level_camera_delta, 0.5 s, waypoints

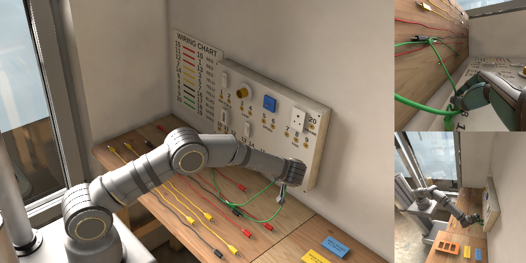R 257 864 1005, 47 76 45, -68 -2 74, 0, tips 17 32 104, 14 48 105, 5 37 62. Base. Camera 993, 0 57 82, 100 0 0

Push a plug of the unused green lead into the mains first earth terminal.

R496501496500500499514t494487501i499508500m500500501 B500500500
